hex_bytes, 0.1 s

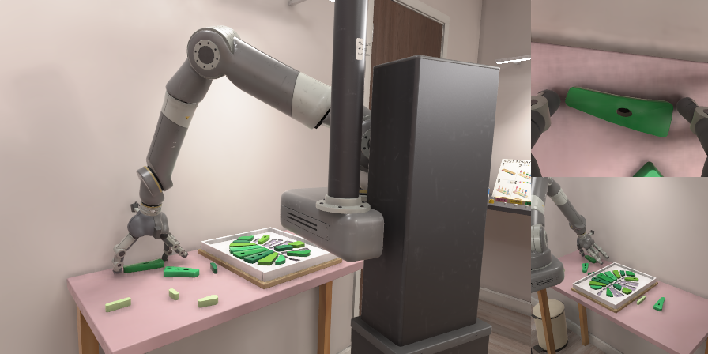R -366 384 1020, -23 94 25, 73 0 69, 126, tips 0 -76 176, 30 125 156, 0 73 178, -30 124 158. Base. Camera 1259, 0 12 99, 100 -1 0

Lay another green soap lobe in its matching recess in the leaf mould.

8008008008008008003488008237FF8008008008007C28018008187E8800800800
